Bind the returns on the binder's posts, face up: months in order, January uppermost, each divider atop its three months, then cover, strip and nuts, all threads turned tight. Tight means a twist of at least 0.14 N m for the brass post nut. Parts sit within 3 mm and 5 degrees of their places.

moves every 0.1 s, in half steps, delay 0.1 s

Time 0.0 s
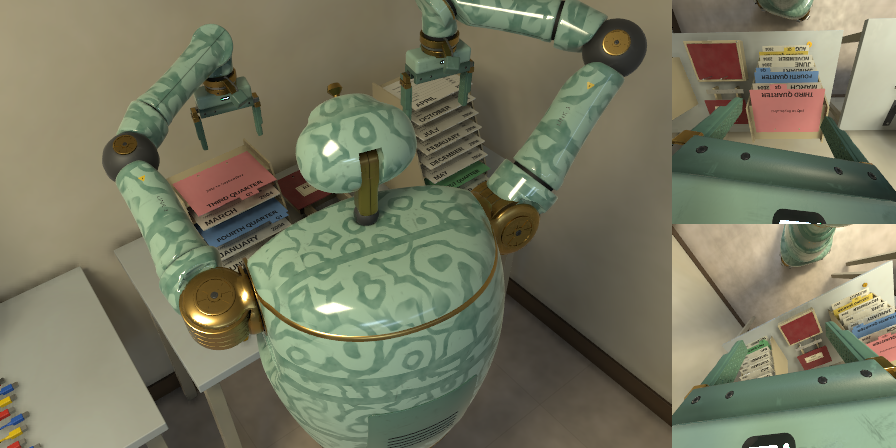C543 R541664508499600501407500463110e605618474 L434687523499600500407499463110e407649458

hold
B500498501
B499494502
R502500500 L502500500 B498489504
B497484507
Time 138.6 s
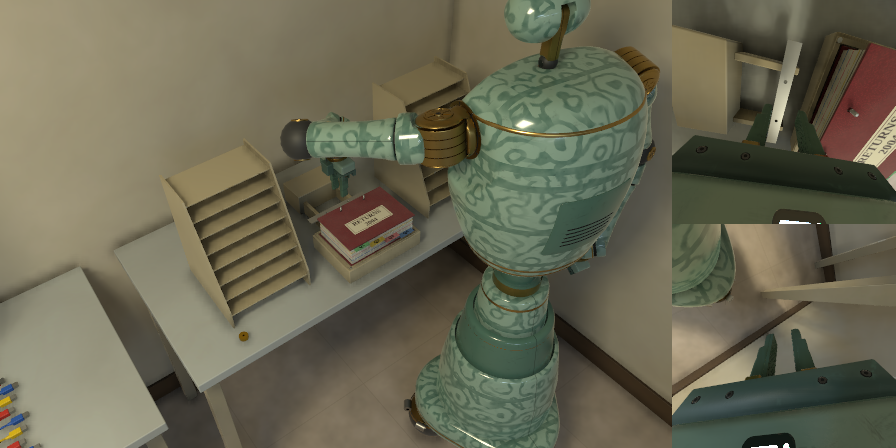C543 R653862587478585548464447577022e685749582 L487786592500600500558500419034e471695532

L487552496
L489562496
L493552497
L498534500
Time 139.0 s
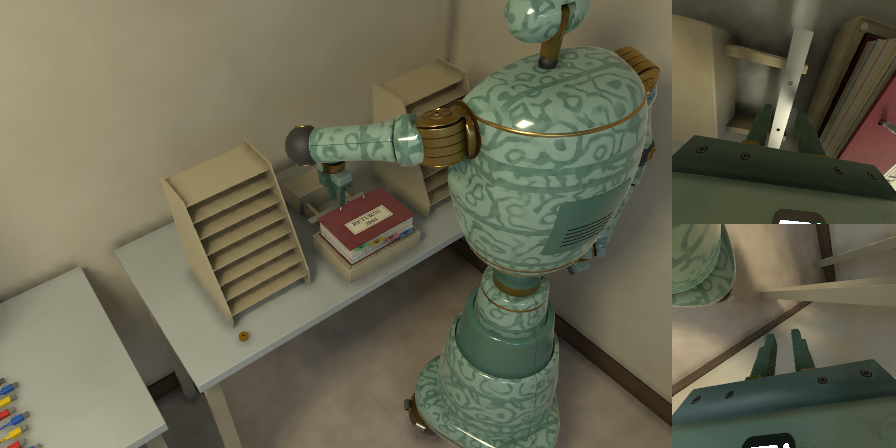C543 R653862587478585548464447577022e685749582 L484797592500600500558500419034e473700533

L500516502
L500508500
L500502500
hold
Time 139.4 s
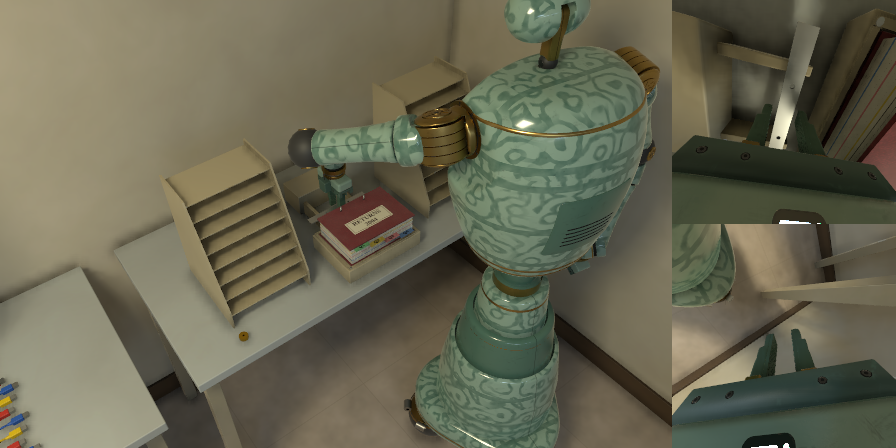C543 R653862587478585548464447577022e685749582 L484801592500600500558500419034e474703534

hold
L502500500500500500467
hold
hold
hold
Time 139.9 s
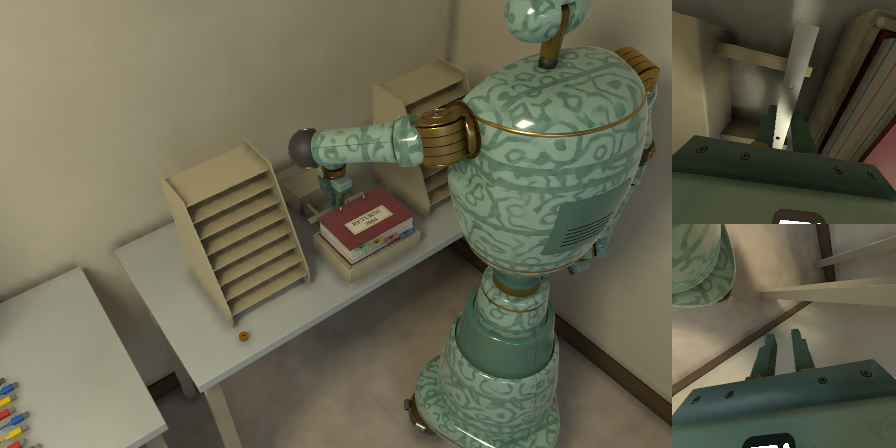C543 R653862587478585548464447577022e685749582 L484801592500600500558500419021e474703534

L500490498
L500474498
L500448500
L498418500
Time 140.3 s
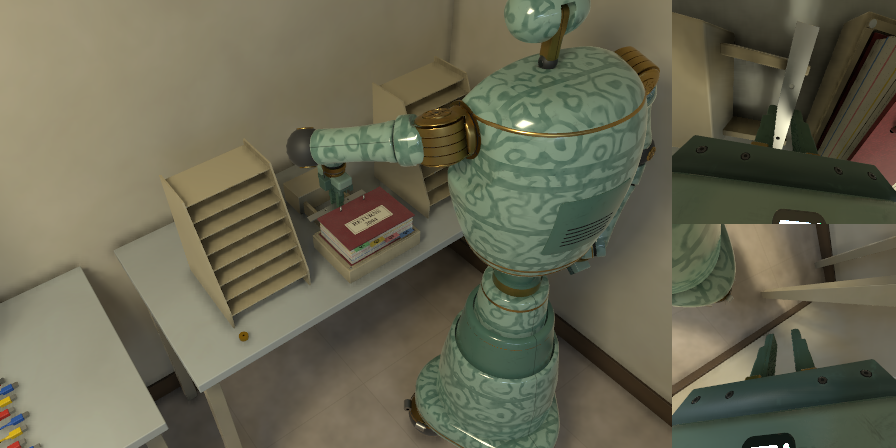C543 R653862587478585548464447577022e685749582 L484797592500600500558500419021e474702534

L506402489
L519404472
L532426455
L538458444
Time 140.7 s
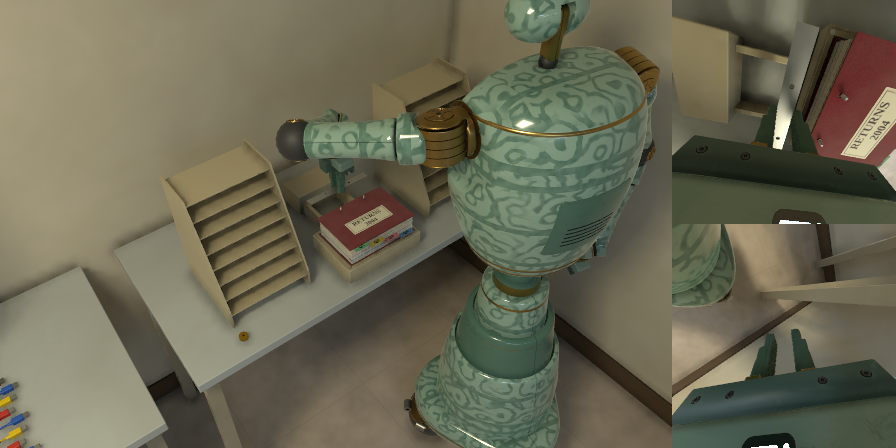C543 R653862587478585548464447577022e685749582 L486778588500600501558501419021e469692527

L535482448
L525494462
L515496481
L507498493
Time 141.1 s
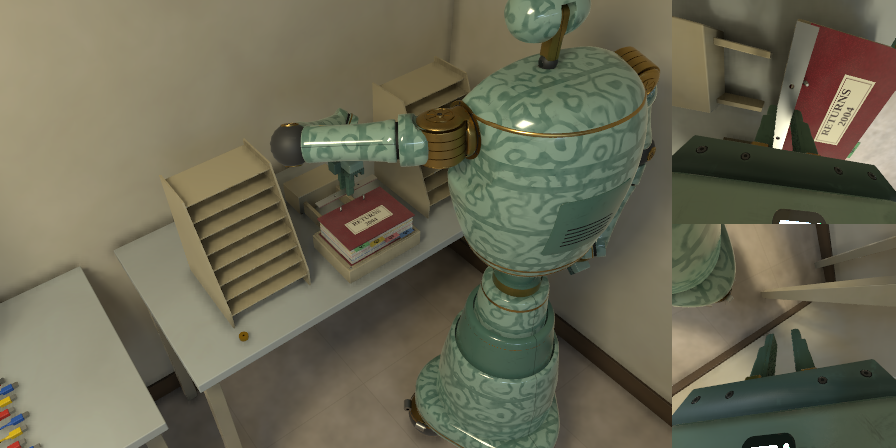C543 R653862586478585548464447577022e685749582 L493775579500600500558500419021e467689519

hold
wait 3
L508504488
L514512479
L514520479
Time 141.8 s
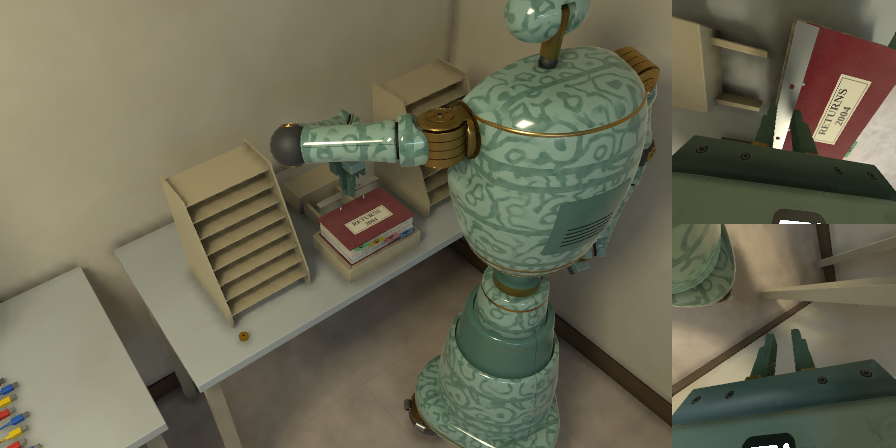C543 R653862587478585548464447577022e685749582 L494775578500600500558500419021e467689518

L509526486
L505526493
L502520498
L500510500
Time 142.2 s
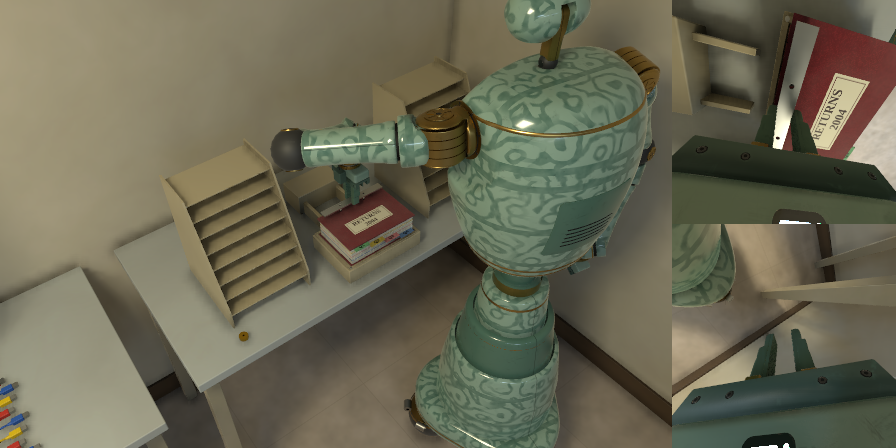C543 R653862587478585548464447577022e685749582 L496780575500600500558500419021e467692518

hold
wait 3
L502502500500502500500
L502504500
L500506500
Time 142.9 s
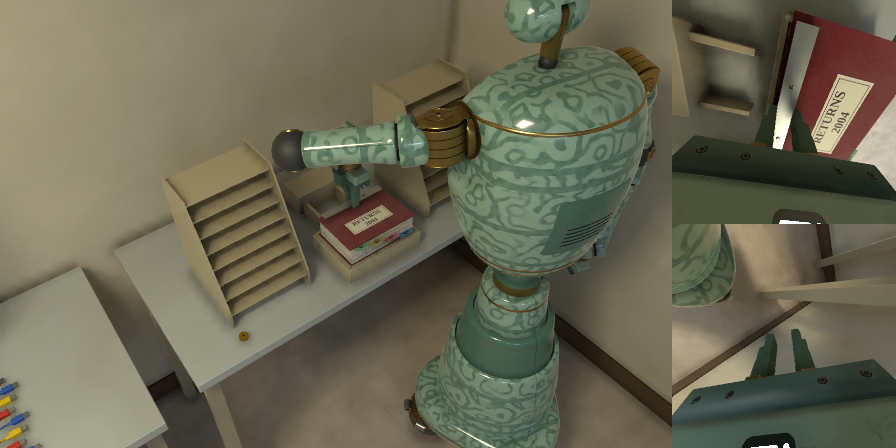C543 R653862587478585548464447577022e685749582 L496782575500600500558500419021e468692518

L500508500
L500506500
L500506500
L500504500500500500500
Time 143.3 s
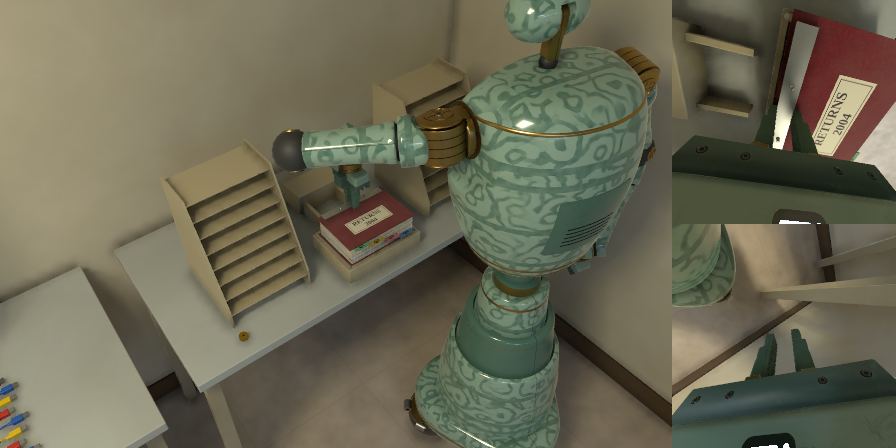C543 R653862587478585548464447577022e685749582 L496783575500600500558500418021e468693519

hold
hold
hold
L500500500500500502515
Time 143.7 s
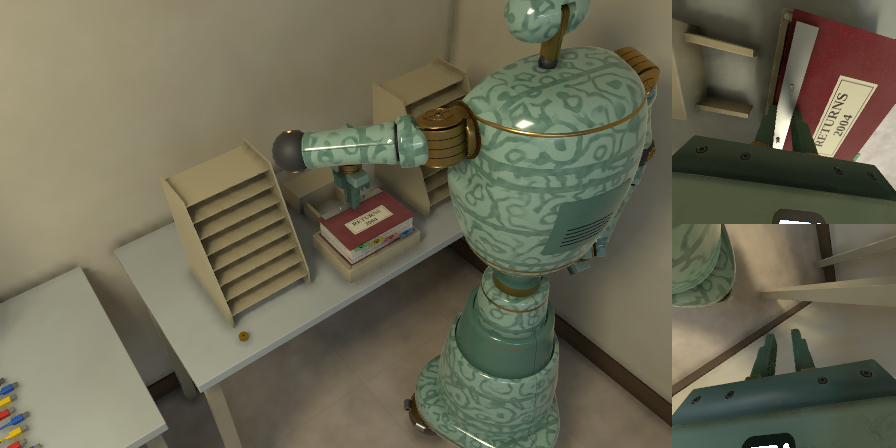C543 R653862587478585548464447577022e685749582 L496783575500600500558500418021e468693519

hold
hold
hold
hold
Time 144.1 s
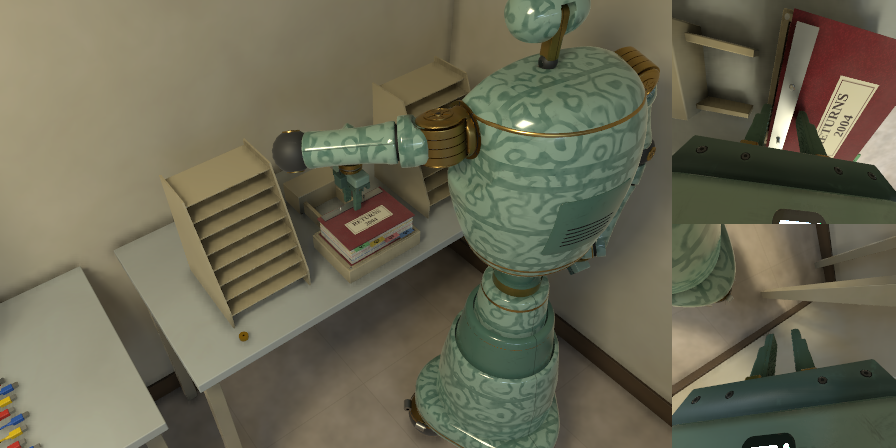C543 R653862587478585548464447577022e685749582 L496783575500600500558501418036e468693519

L500490500
L500476500500500500508
L500456500e494472491
L502442498
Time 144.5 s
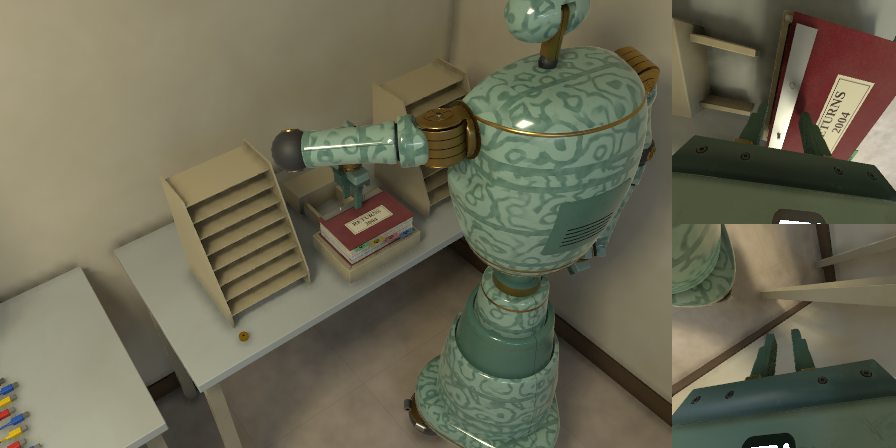C543 R653862587478585548464447577022e685749582 L496780575500600501558501418044e468692518

L500440498
L500450498
L500466500
L500478500
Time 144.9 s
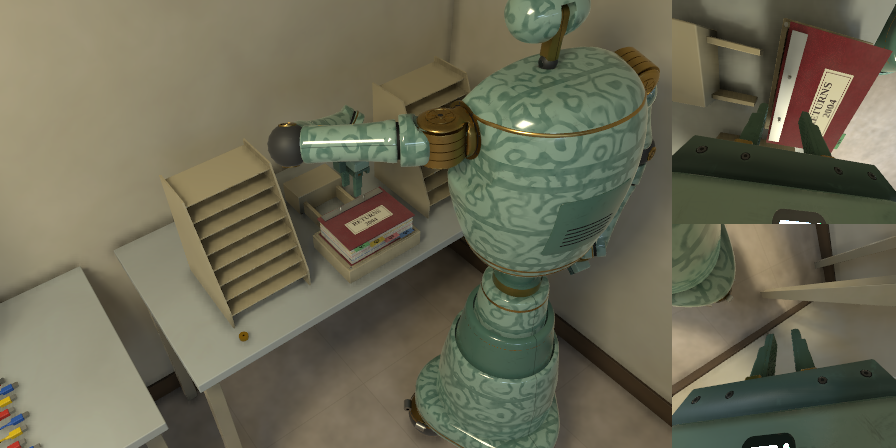C543 R653862587478585548464447577022e685749582 L496769575500600501558501418044e467686515

hold
L500496500
hold
hold
B500501505
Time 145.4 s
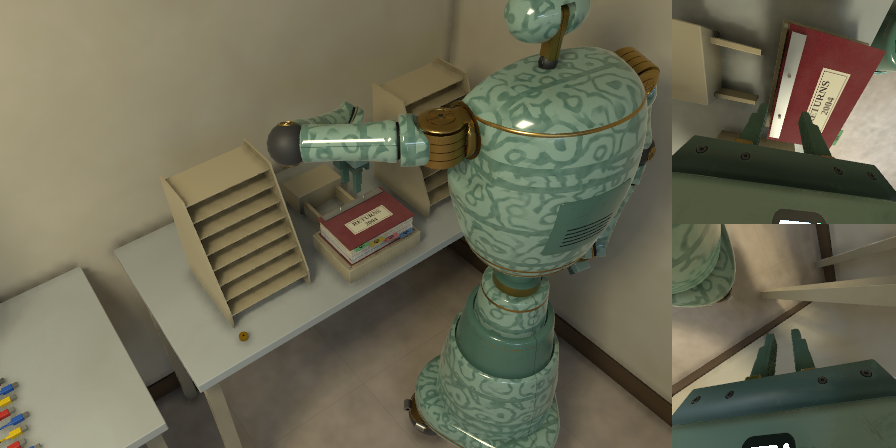C543 R653862587478585548464447577022e685749582 L496767575500600500558501418044e467685515

B500504519
B499509537
B498512551
B498513555
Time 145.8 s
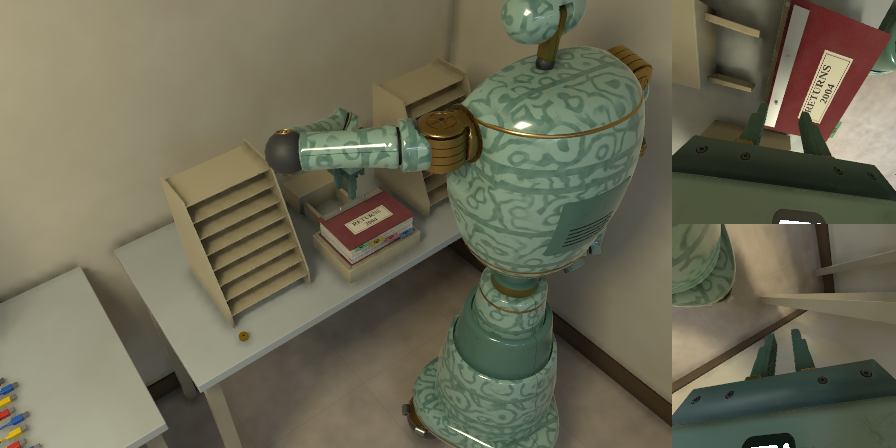C543 R649862588475585547460447575022e680749585 L492767569499600500562501422044e466685507

B498511548
B499508533
hold
hold
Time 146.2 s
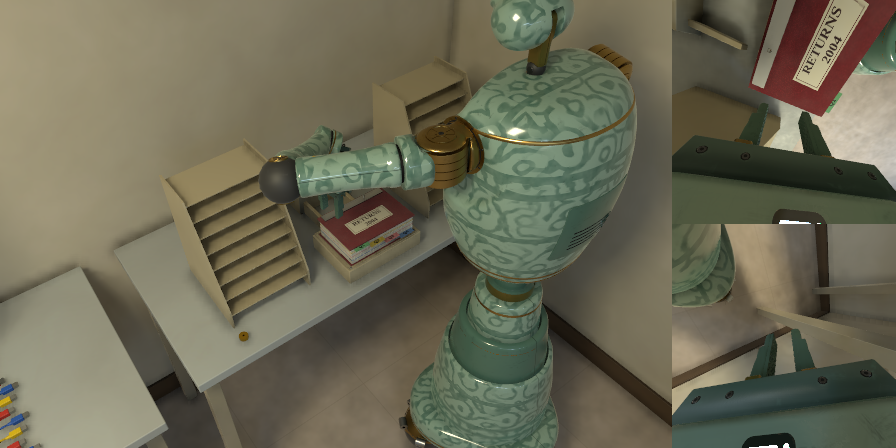C543 R635862591469585543450447569022e667749592 L483767549500600501572501431044e465685486

hold
hold
hold
L500484498
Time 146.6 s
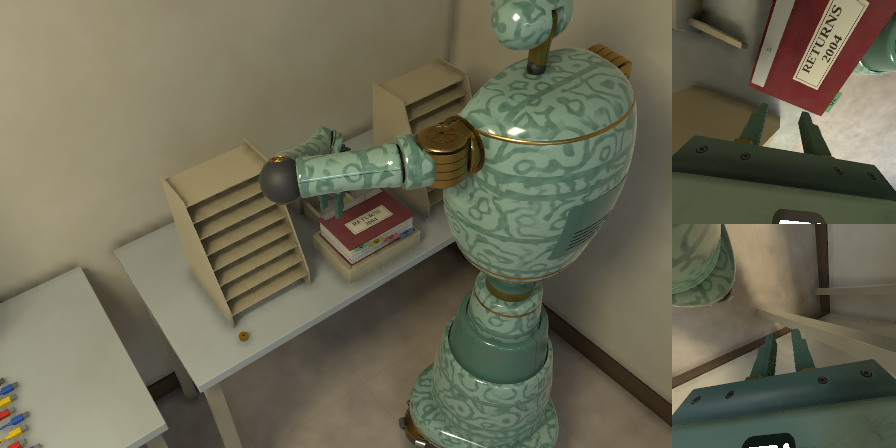C543 R635862591469585543450447569022e667749592 L483767550500600500572501431044e465685485

L497464494500496500500
L482446481500486500500
L468440463500474500500
L460456453500466500500
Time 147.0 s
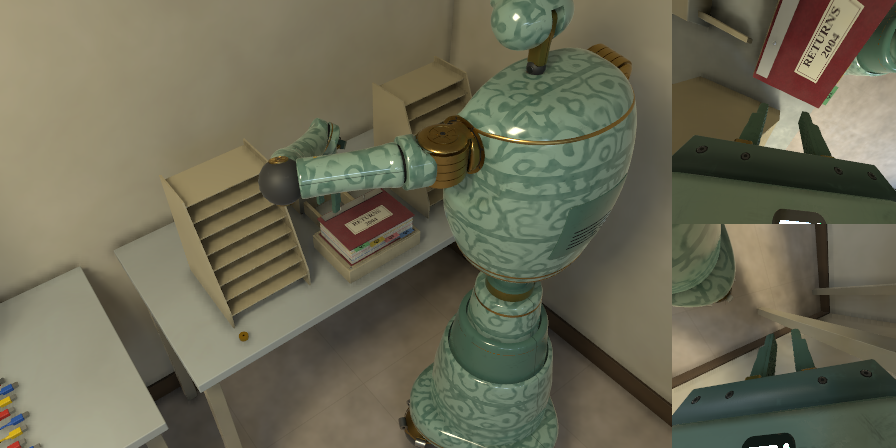C543 R635862591469585543450447569022e667749592 L480759547499600501577501436044e466683481

L455478448500462500500
L453498446498462500500
L451506446498462500500
L451514448500462500500
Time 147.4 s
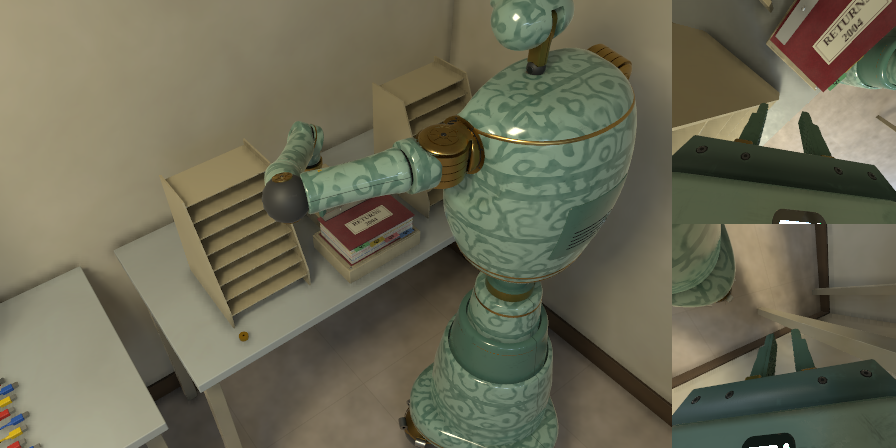C543 R635862591469585543450447569022e667749592 L472755538499600501590501456044e469682467

L453520448500462500500
L453528448500462500500
L453532448500462500500
L453538446498462500500
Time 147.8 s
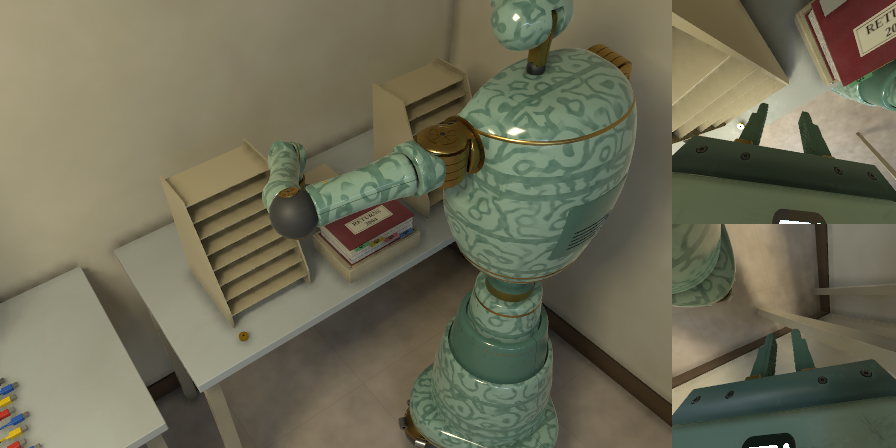C543 R635862591469585543450447569022e667749592 L462759526500600501598500482044e473683458

L453544446498462500500
L453546448500462500500
L453546448500460502500
L453548448500462502500
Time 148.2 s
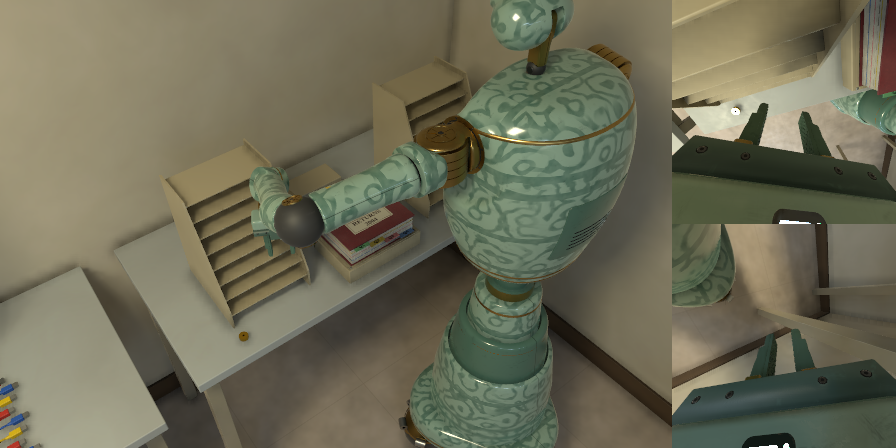C543 R635862591469585543450447569022e667749592 L451769514500600500599500513044e476684453

L453548446500462500500
L453548448500462500500
L453548448500462502500
L453546448500462502500
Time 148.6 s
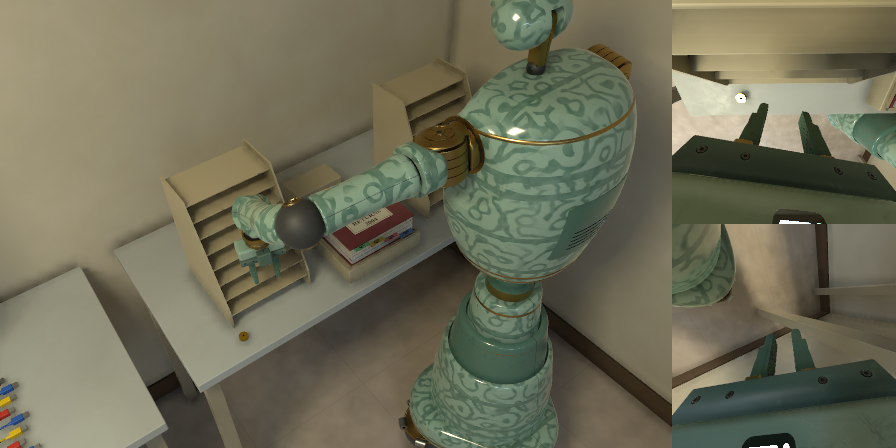C543 R635862591469585543450447569022e667749592 L443778504501600500593500537044e476685453

L453546446500462500500
L453546448500462500500
L454546450500462502500
L461540457500468502500
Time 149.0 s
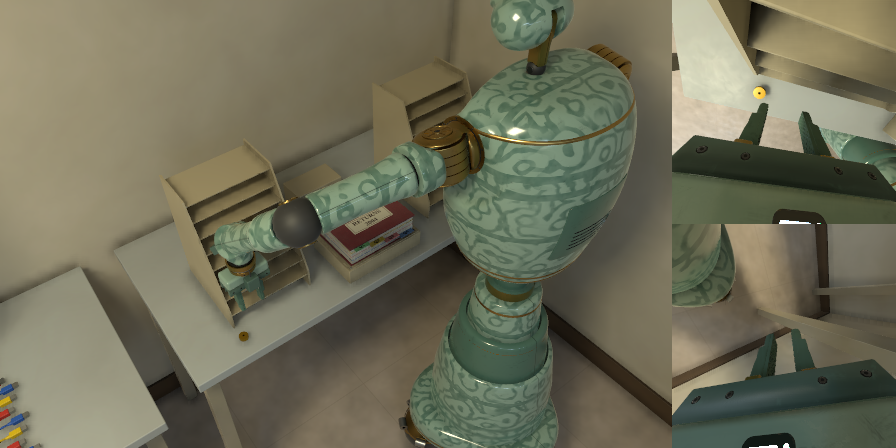C543 R635862591469585543450447569022e667749592 L432789491501600500577499564044e474687456

L466532464500474502500e485512529
L477522476500482500500
L485512485498488502500
L496506491498494500500
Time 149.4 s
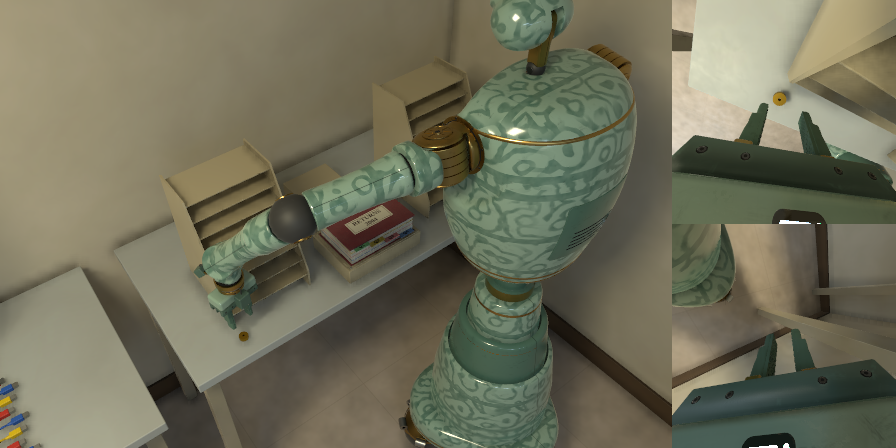C543 R635862591469585543450447569022e667749592 L426796485500600500564499576044e472690462

hold
hold
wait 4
L500500498
hold
